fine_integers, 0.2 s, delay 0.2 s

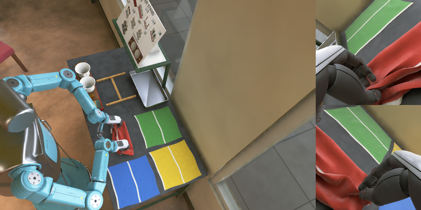R 490 -102 48, 1 0 -100, 100 -1 1, 0, tips 13 43 124, 21 51 125, 4 54 124. L 504 64 24, 3 0 -100, -100 0 -3, 17, tips 15 -30 124, 21 -63 125, 4 -63 125. Base. Camera 347 -605 1500, 28 42 -86, 91 -39 10
48982,-10200,4798,22262,22096,49,0,1328,4257,12407,2098,5123,12548,399,5366,12402,50422,6365,2389,-22052,22153,-320,1712,1506,-3046,12437,2148,-6253,12512,424,-6264,12518,0,0,0

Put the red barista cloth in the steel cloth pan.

48982,-10199,4796,22263,22096,47,0,1914,7370,10794,1905,3067,11515,480,4619,12035,50397,6342,1994,-22047,22161,-326,1740,1491,-3050,12438,2152,-6274,12518,431,-6255,12550,1,0,0
